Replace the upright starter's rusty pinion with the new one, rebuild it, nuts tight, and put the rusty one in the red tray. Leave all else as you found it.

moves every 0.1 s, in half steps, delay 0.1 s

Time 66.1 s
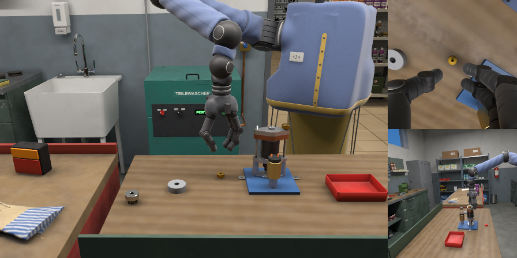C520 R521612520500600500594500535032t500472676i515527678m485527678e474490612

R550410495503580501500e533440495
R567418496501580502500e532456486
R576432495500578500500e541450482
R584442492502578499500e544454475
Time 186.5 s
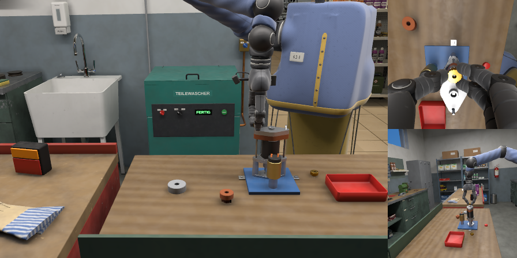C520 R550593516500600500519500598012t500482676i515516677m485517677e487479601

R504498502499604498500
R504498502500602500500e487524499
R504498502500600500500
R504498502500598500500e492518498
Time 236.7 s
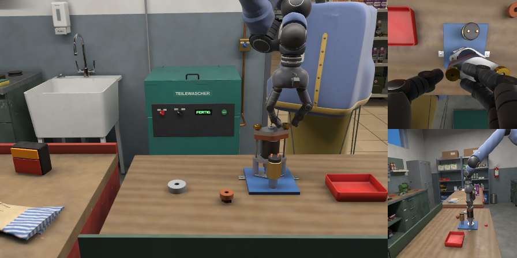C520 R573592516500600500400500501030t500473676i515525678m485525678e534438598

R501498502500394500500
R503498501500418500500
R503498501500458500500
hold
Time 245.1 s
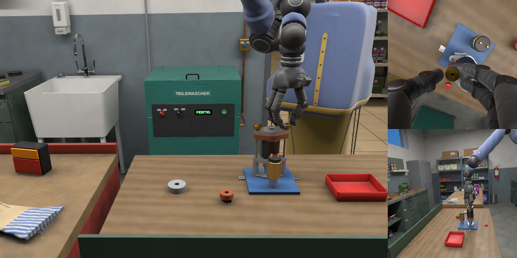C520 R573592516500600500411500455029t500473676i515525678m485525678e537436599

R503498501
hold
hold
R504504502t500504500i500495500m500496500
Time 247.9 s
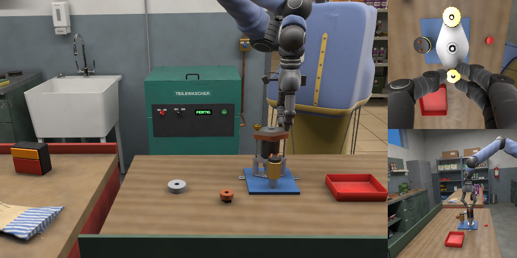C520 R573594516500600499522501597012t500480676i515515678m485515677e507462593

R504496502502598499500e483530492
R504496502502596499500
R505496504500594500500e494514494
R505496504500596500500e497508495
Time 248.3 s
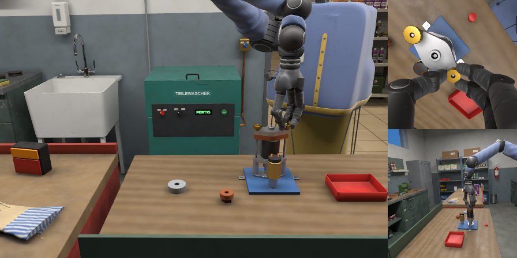C520 R573594516500600500581500559012t500480676i515515678m485515677e504468592

R507496503500598500500
R506496501500600500500
R506494501500600500500e486528493
R506496501500600500500
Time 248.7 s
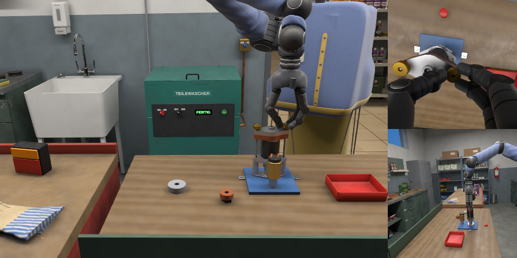C520 R573594516500600499600500493012t500480676i515515678m485515677e501471591

R507496500500600500500e488526493
R506494498500600500500
R506494498500600500500e487526495
R506496498499600498500
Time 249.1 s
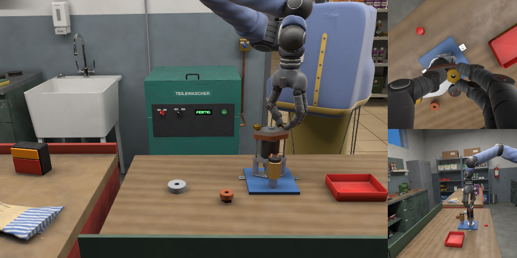C520 R573594516500600500570500429012t500480676i515515678m485515677e499476590

R506494498499600498500e488524496
R503494498500600500500
R505494497500582500500
R503494498500544500500
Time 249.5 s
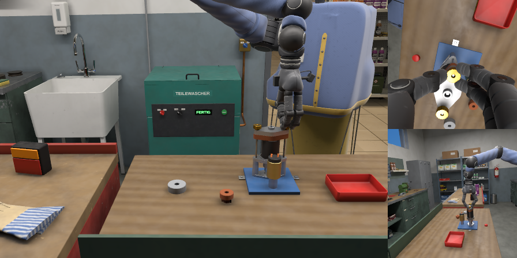C520 R573594517500600500506500400012t500480676i515515678m485515677e497481589

hold
hold
Rt500521491i500485494m500488496e505486504
R503492498500496500500t500510496i500493497m500495498e510472508
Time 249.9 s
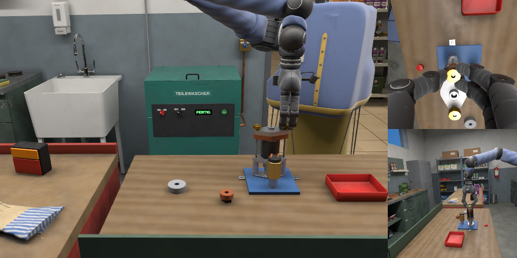C520 R573594517500600500486500401012t500480676i515515678m485515677e496483588

R503488498500492500500t500499500i500501500m500501500e513468508
R503484498498484501500t500498500i500502500m500502500e511470509
R503486498498454501500t500498500i500503500m500503500e511470509
R504492499500420500500t500498500i500504500m500504500e512474507
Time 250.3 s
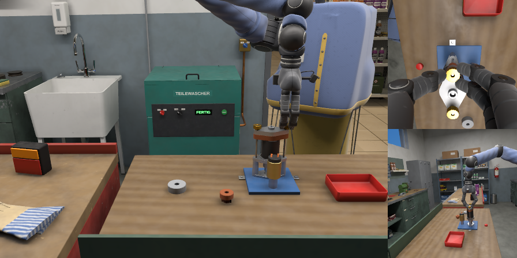C520 R573593516500600500491500400016t500478677i515517678m485516677e499477590

R503498501500402500500t500495500i500507500m500506500e511478505
R503498501500400500500t500495500i500506500m500506501
R503498501500400500500t500498500m500505501e513476505
R503498501500400500500
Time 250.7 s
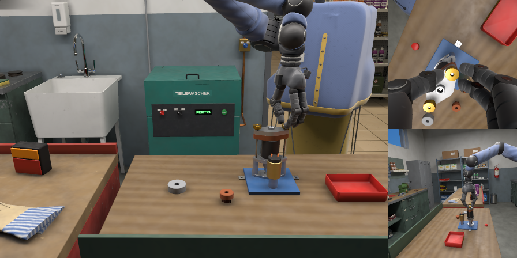C520 R573592516500600500551500414026t500473677i515523678m485522677e501471591

R503496501500402500500i500501500
R503496501498406501500m500501500
R503498501499406503500
R504500502501404502500
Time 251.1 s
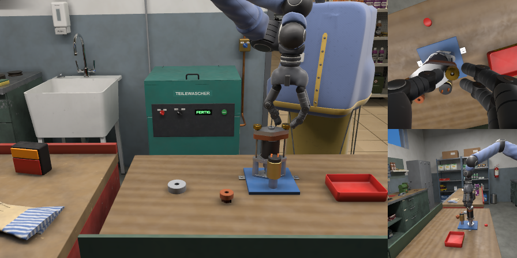C520 R573592516500600500595500468029t500473677i515525678m485524678e504467593

R503498501500402500500
R503496501500400500500
R503498501500398500500e518476505
R504498502500398500500
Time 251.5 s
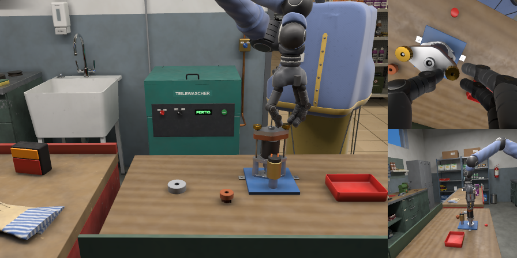C520 R573592516500600500596500529029t500473677i515525678m485525678e507463593

R504496499498396501500
R503498501498396501500e525474505
R503498501500396500500
R504498502500396500500
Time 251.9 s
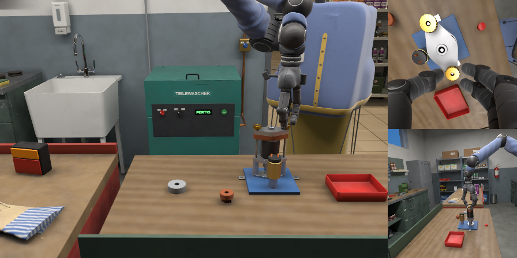C520 R573592516500600500542500591029t500473677i515525678m485525678e512457595

R503496501498396501500e527472504
R503498501498396501500
R503498501500398500500e531472503
R503498501500396500500
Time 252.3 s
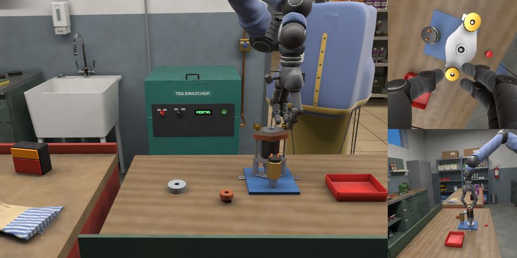C520 R573592516500600500477500597029t500473677i515525678m485525678e517450596

R503496501500396500500
R501498502500396500500e533474502
R503498501498396501500
R503496501498396501500
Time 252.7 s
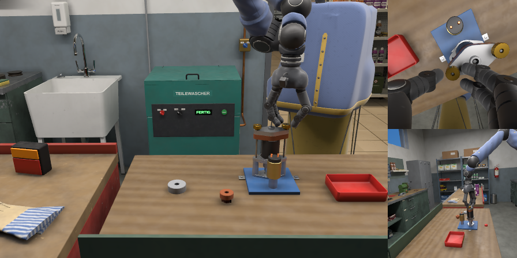C520 R573592516500600500412500547029t500473677i515525678m485525678e524444597

R504498502500396500500
R503496501500396500500e540476502
R503498501500396500500
R503496501500400500500
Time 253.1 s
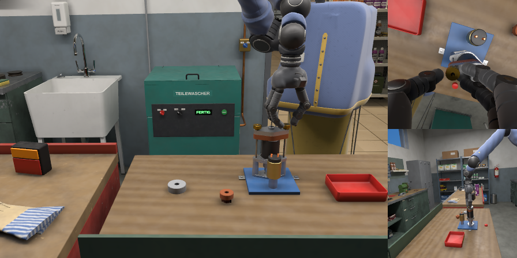C520 R573592516500600500401500483029t500473677i515525678m485525678e532438598

R503498501500434500500
R503498501
hold
R503498501500500500500
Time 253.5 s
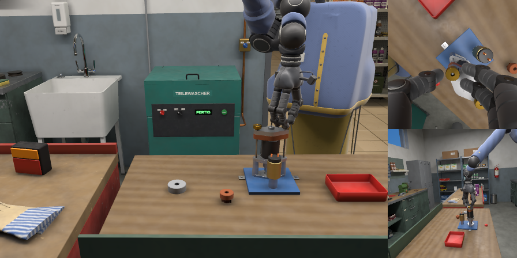C520 R573592516500600500427500432029t500473677i515525678m485525678e538435599

hold
hold
R504504502500502500500t500503500i500497500m500497500
R504510502500504500500t500505500i500495500m500495500
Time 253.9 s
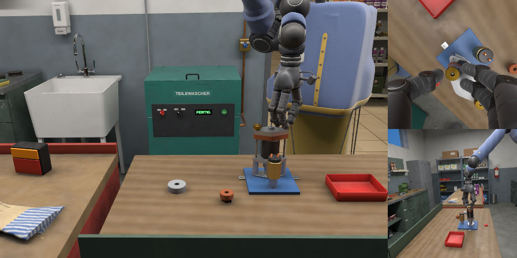C520 R573592516500600500427500432029t500473677i515525678m485525678e538435599

R503508501
R503502501499504503500t500505500i500495500m500495500
Rt500500501i500495500m500495500
R503496501500504500500t500499500m500495500
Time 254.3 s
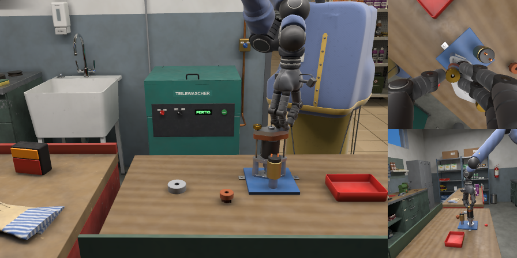C520 R573594516500600500425500434020t500477677i515520678m485520678e537436598

R502498499t500499500i500495500m500495500
R502498499500506500500t500507498i500497499m500497499
R503498501500516500500t500517494i500491496m500491496e482514495
R506498501500534500500t500525489i500486493m500486493
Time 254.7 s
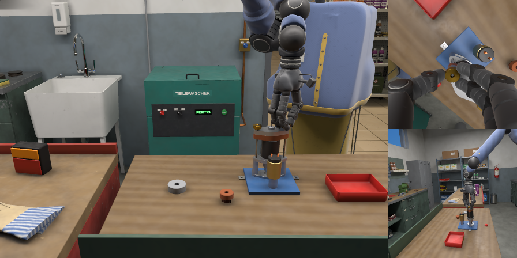C520 R573594516500600500424500435017t500476677i515516678m485516678e537436598

R503498501500564500500t500525489i500484493m500484493
R502496499498588501500t500524489i500483493m500484493
R502496499500602500500
R502496499500604500500
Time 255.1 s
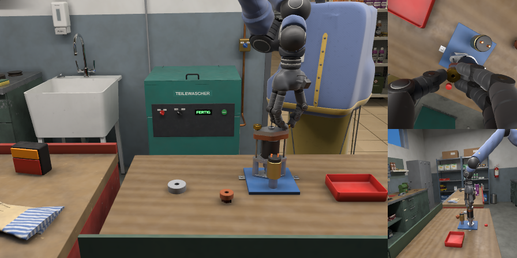C520 R573594516500600500404500473012t500480676i515515677m485515677e530441597

R502496499500606500500e464530493
R503496501500606500500
R501496502500606500500
R501496502500606500500e467532494
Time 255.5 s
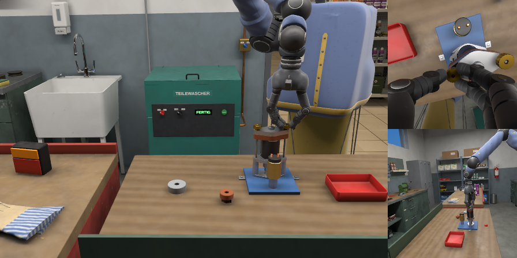C520 R573594516500600500407500538012t500480676i515515677m485514677e522447596

R501496502500606500500
R502496503501604502500
R502496503500604500500e473532492
R502496503500604500500
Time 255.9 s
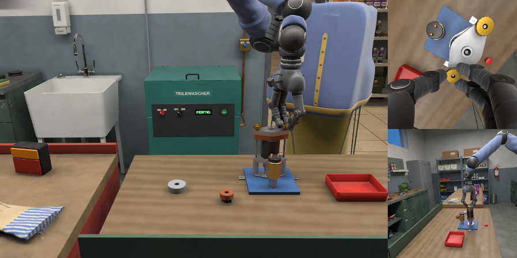C520 R573594516500600500468500595012t500480676i515515677m485514677e515453595

R502496503500604500500
R502496503500604500500e476532490
R504496502500602500500
R505496504500600500500e480528492
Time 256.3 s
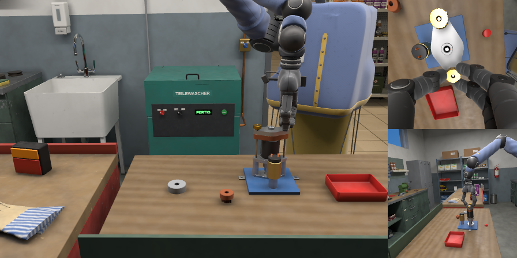C520 R573594516500600499541501591012t500480676i515515677m485514677e510460594

R505496504502600499500
R505496504502600499500e481530493
R507494503500600500500
R507494503500600500500
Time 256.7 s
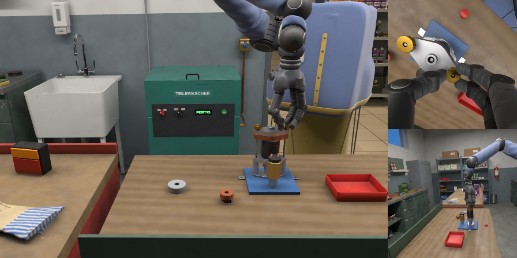C520 R573594516500600500591500541012t500480676i515515677m485514677e505465592

R506494501500600500500e483528492
R506494501500600500500
R507494500500600500500e487526492
R506496501500600500500
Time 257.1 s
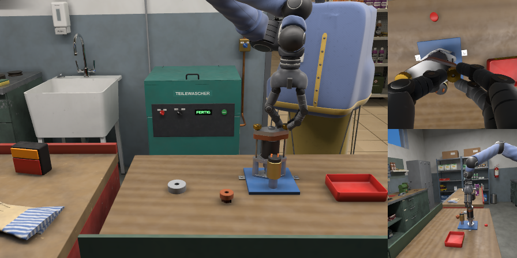C520 R573594516500600500595500470012t500480676i515515677m485514677e502471591

R507494500500600500500e487528495
R506494498500598500500
R506494498500600500500e487526495
R506494498500600500500
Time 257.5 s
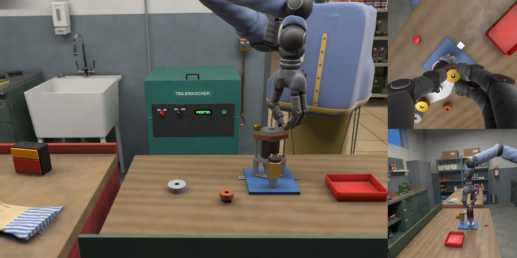C520 R573594516500600500551500414012t500480676i515515677m485514677e499477590

R506494498499600498500e488524496
R503494498499572498500
R503494498498532501500
hold
